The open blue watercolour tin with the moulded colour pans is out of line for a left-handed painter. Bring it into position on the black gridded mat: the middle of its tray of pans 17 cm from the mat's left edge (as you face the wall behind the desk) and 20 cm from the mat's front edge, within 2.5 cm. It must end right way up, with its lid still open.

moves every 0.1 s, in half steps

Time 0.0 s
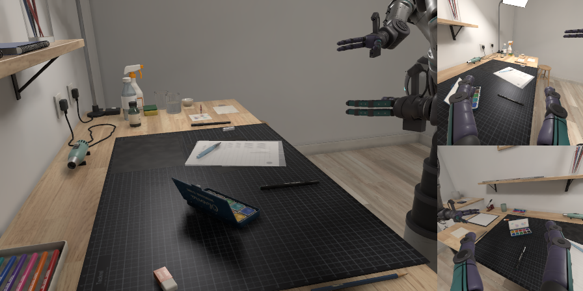C520 R588519474421512440440500580083t500450596i508549597m492549597e653493541 L568538404449510585586501552083t500550596i508451597m492451597e587487397

hold
L491504505493496497500t500496500i500504500m500504500
L476510514483492494500t500493500i500507500m500507500
L459514522475488492500t500490500i500510500m500510500
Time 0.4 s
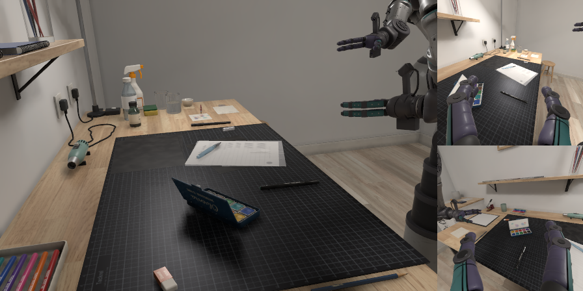C520 R588519474421512440440500580083t500450596i508549597m492549597e653493541 L566539405446516583584503554080t500546596i508455597m492455597e587486400

L446518528470486490500t500490500i500510500m500510500
L438524533468484489500t500491500i500511500m500511500
L435526536466484489500t500493500i500511500m500511500e478498584
L433528536466484489500t500494500i500511500m500511500
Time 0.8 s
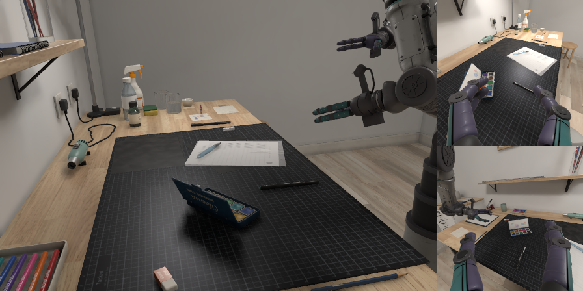C520 R588519474421512440440500580083t500450596i508549597m492549597e653493541 L551545413440541568578511562054t500534596i508469597m492469597e583484416

L433530536466484489500t500495500i500511500m500511500
L432530534466484489500t500494500i500511500m500511500
L432530534466484489500t500493500i500512500m500512500
L433534536466484489500t500492500i500506500m500506500e491532588
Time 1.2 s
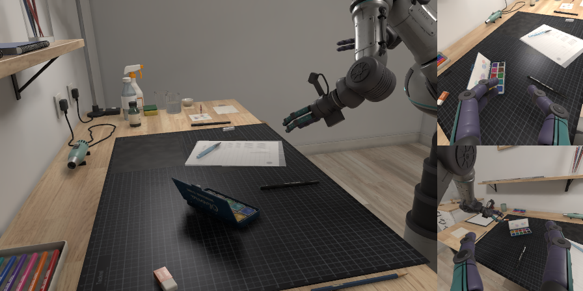C520 R588519474421512440440500580083t500450596i508549597m492549597e653493541 L538552419437559551572519566036t500528597i508481597m492481597e580487434

L435536536466484489500t500492500i500506500m500506500e493542586
L437538536468484489500t500491500e495546576
L438542533468484489500t500494500
L440546533466484489500t500494500
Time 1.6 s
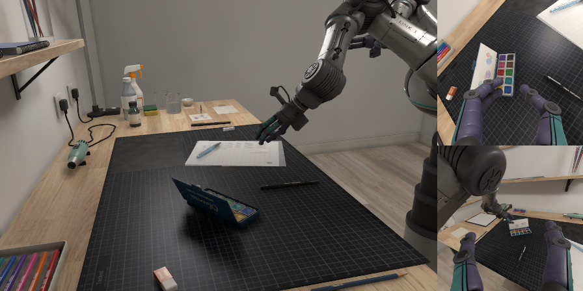C520 R588519474421512440440500580083t500450596i508549597m492549597e653493541 L524561426439575527566530569021t500518597i508486597m492486597e579497450

L442548533466484489500t500495499i500504499m500504499
L448552530466484491500i500500499m500500499
L453556525466486491500t500499500
L461556522466486489500i500499500m500499500e488568528
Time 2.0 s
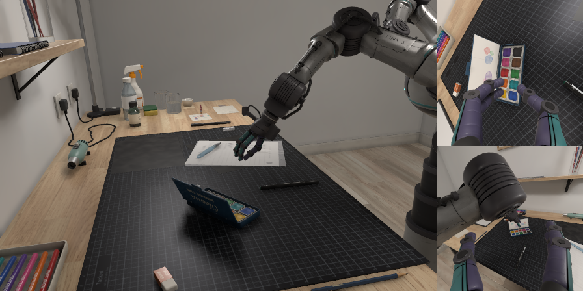C520 R588519474421512440440500580083t500450596i508549597m492549597e653493541 L511574433445583497561543566016t500514596i508487596m492487596e577509459

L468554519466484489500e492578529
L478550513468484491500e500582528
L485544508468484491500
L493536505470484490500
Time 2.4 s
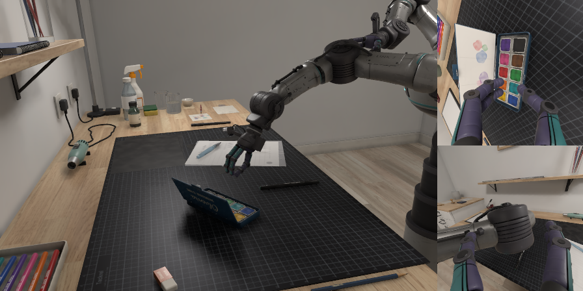C520 R588519474421512440440500580083t500450596i508549597m492549597e653493541 L507584435454583470558554560016t500514596i508487596m492487596e576527464

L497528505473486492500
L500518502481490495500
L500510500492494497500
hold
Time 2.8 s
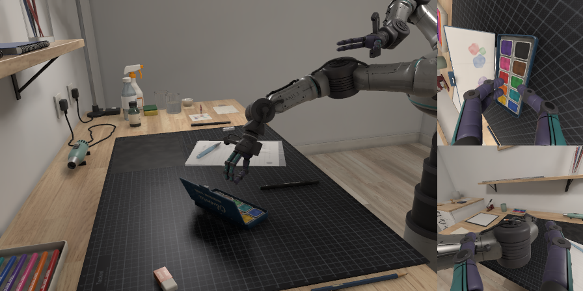C520 R588519474421512440440500580083t500450596i508549597m492549597e653493541 L507588435459581458557559557016t500514596i508487596m492487596e576536465

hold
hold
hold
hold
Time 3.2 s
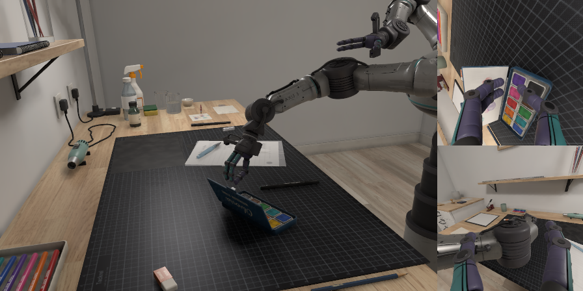C520 R588519474421512440440500580083t500450596i508549597m492549597e653493541 L507588435459581458557559558016t500514596i508487596m492487596e576536465

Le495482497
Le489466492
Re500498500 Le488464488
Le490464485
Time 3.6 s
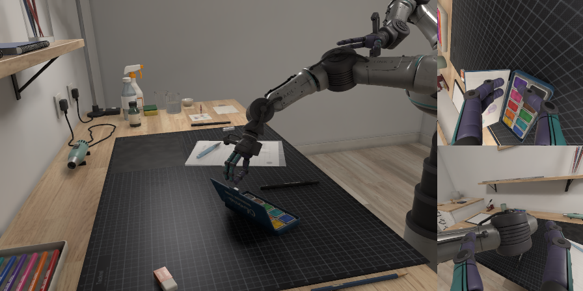C520 R588519474421512440440500580083t500450596i508549597m492549597e653493541 L507588435459581458557559558016t500514596i508487596m492487596e574531463

Le490470485
Le489472483
Le487476482
L511500494500502500500e494470487
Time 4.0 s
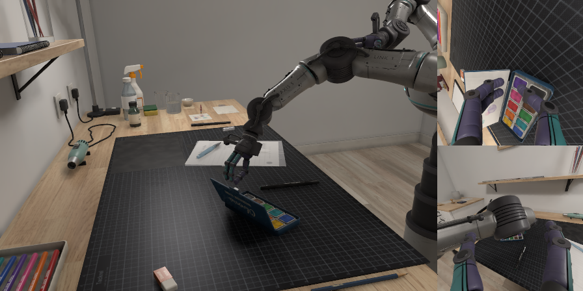C520 R588519474421512440440500580083t500450596i508549597m492549597e653493541 L507588435459581458557559558016t500514596i508487596m492487596e572525460

L532500487502506500500
L548500481502508498500
L551498478502508498500
L546498481502508500500
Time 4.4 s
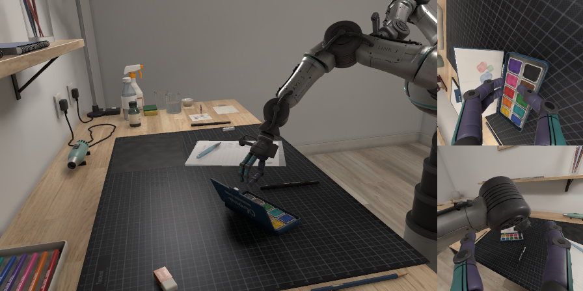C520 R588519474421512440440500580083t500450596i508549597m492549597e653493541 L516588431457582462560557555016t500514596i508487596m492487596e574516460

L536498487500508500500
L525500490500506498500
L513500494
L506500497
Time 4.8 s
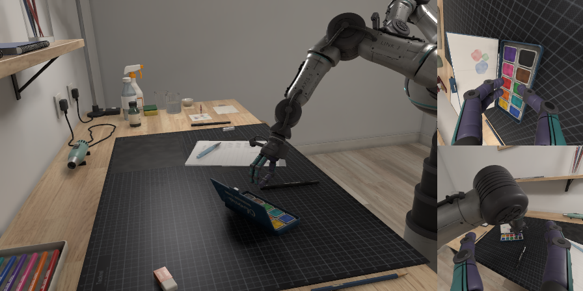C520 R588519474421512440440500580083t500450596i508549597m492549597e653493541 L521588429456582463563557553016t500514596i508487596m492487596e575512459

hold
hold
L517502493500502500500
L532506487500506500500
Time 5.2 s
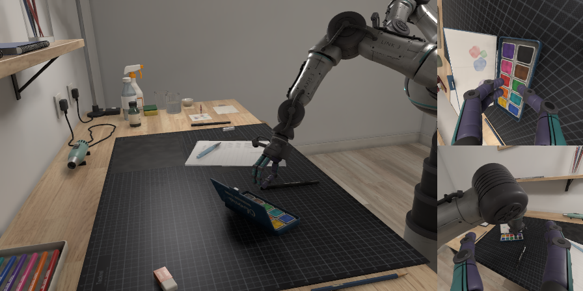C520 R588519474421512440440500580083t500450596i508549597m492549597e653493541 L522588429456582464563557553016t500514596i508487596m492487596e575511459

L534520485500506500500
L529536488500506500500
L517540491
L508538497502504498500
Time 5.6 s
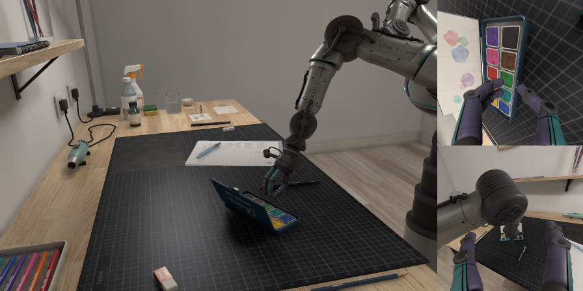C520 R588519474421512440440500580083t500450596i508549597m492549597e653493541 L528595426455582466565557550016t500514596i508487596m492487596e574513458

L502530500
L500520500
hold
L500502500
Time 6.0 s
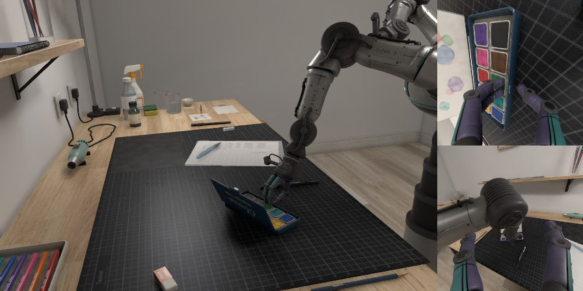C520 R588519474421512440440500580083t500450596i508549597m492549597e653493541 L528599426455583466566556550016t500514596i508487596m492487596e572517458

hold
hold
L500502500
L500506500
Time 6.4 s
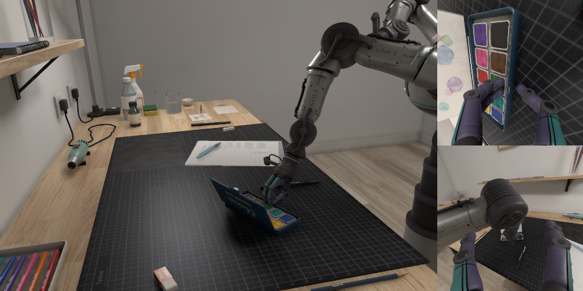C520 R588519474421512440440500580083t500450596i508549597m492549597e653493541 L528599427455583467566556550016t500514596i508487596m492487596e572517458

hold
hold
hold
Lt500498500i500503500m500503500
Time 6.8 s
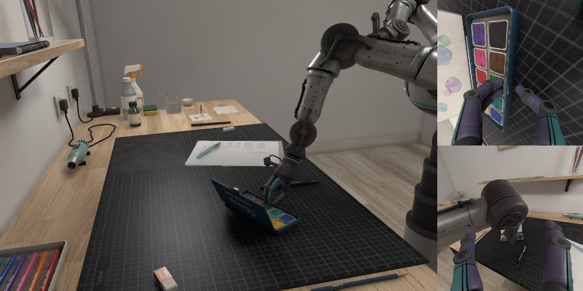C520 R588519474421512440440500580083t500450596i508549597m492549597e653493541 L528600427455583467566556550014t500512595i508487596m492487596e572517458

Lt500496500i500504500m500504500
Li500504500m500504500
Lt500500501i500501500m500501500
Lt500497498i500504498m500504498
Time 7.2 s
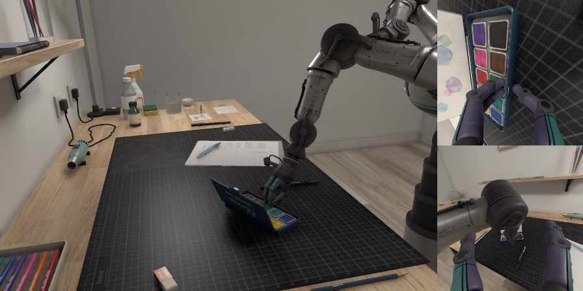C520 R588519474421512440440500580083t500450596i508549597m492549597e653493541 L528600427455583466566556550009t500509596i508489597m492489597e572517458

Lt500496498i500505498m500505498
hold
Li500504499m500504499
hold
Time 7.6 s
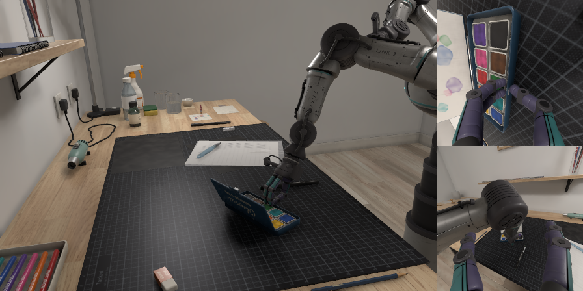C520 R588519474421512440440500580083t500450596i508549597m492549597e653493541 L528600426455583466566556550004t500505594i508490596m492490596e572517458

L502502500500500500500
hold
hold
hold
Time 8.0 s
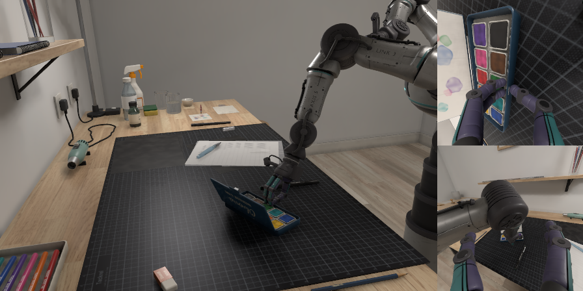C520 R588519474421512440440500580083t500450596i508549597m492549597e653493541 L528600426455582466566557550004t500505594i508490596m492490596e572517458

hold
hold
hold
hold
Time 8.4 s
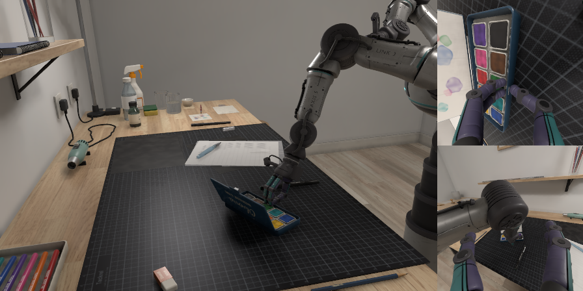C520 R588519474421512440440500580083t500450596i508549597m492549597e653493541 L528600426455582466566557549004t500505594i508490596m492490596e572517458

hold
hold
hold
hold
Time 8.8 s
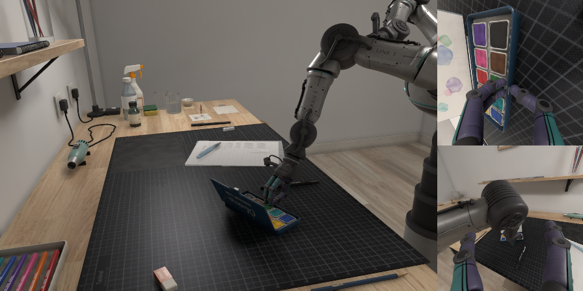C520 R588519474421512440440500580083t500450596i508549597m492549597e653493541 L528600426455582466566557549004t500505594i508490596m492490596e572517458

hold
hold
hold
hold
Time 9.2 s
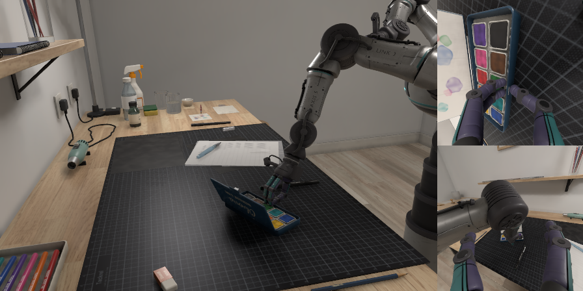C520 R588519474421512440440500580083t500450596i508549597m492549597e653493541 L528600426455582466566557549004t500505594i508490596m492490596e572517458

hold
hold
hold
hold
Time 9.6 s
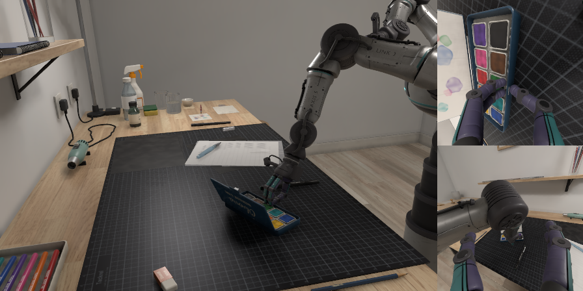C520 R588519474421512440440500580083t500450596i508549597m492549597e653493541 L528600426455582466566557549004t500505594i508490596m492490596e572517458

hold
hold
hold
hold
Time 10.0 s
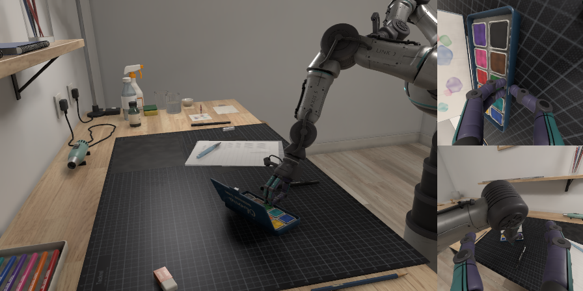C520 R588519474421512440440500580083t500450596i508549597m492549597e653493541 L528600426455582466566557549004t500505594i508490596m492490596e572517458

hold
hold
hold
hold
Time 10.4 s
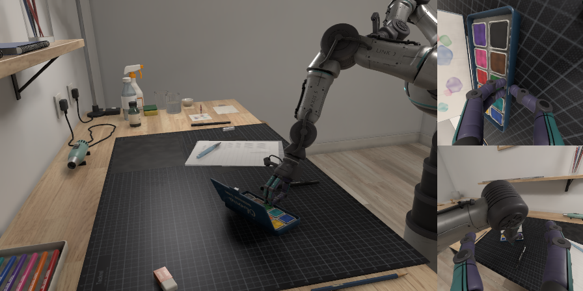C520 R588519474421512440440500580083t500450596i508549597m492549597e653493541 L528600426455582466566557549004t500505594i508490596m492490596e572517458

hold
hold
hold
hold
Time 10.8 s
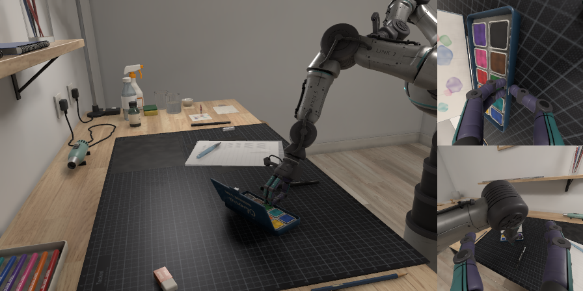C520 R588519474421512440440500580083t500450596i508549597m492549597e653493541 L528600426455582466566557549004t500505594i508490596m492490596e572517458

hold
hold
hold
hold
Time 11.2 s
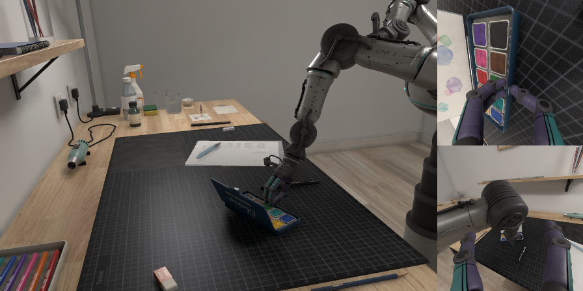C520 R588519474421512440440500580083t500450596i508549597m492549597e653493541 L528600426455582466566557549004t500505594i508490596m492490596e572517458

hold
hold
hold
hold
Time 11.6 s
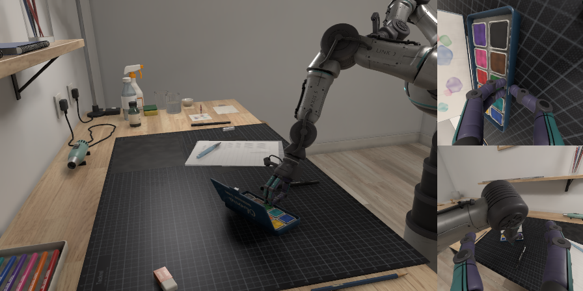C520 R588519474421512440440500580083t500450596i508549597m492549597e653493541 L528600426455582466566557549004t500505594i508490596m492490596e572517458

hold
L507500495
L518500483
L530500471
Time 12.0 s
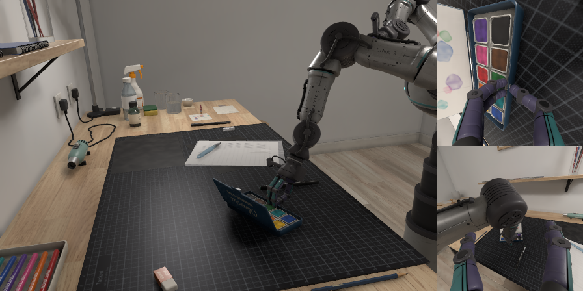C520 R588519474421512440440500580083t500450596i508549597m492549597e653493541 L531600424455583466566556550003t500505594i508491596m492491596e572517457

L539500462
L543500459502500498500
L539500462t500498500i500504499m500504499
L532500469
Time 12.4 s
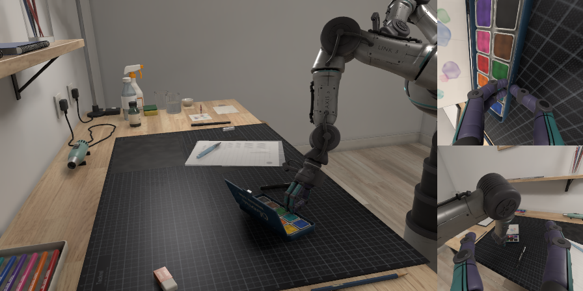C520 R588519474421512440440500580083t500450596i508549597m492549597e653493541 L538599417455583467566556550002t500505594i508492596m492491596e569514452

L523500478t500498499m500504499
L516500485500500498500t500497499i500504499m500505499
hold
hold
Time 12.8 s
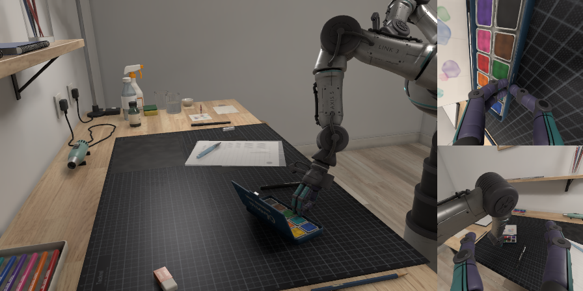C520 R588519474421512440440500580083t500450596i508549597m492549597e653493541 L542599414456583467567555550002t500505594i508493596m492492597e568513450

Lm500505498
hold
L501502494
L506502483
